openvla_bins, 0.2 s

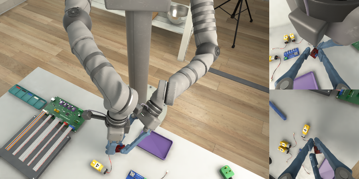R -87 215 679, -19 76 63, -6 -65 76, 3. L -45 204 685, -62 77 12, -54 -54 65, 31. Camera 724, -1 -61 -79

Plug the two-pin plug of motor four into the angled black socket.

128 128 128 128 128 128 0 126 128 128 128 128 128 0
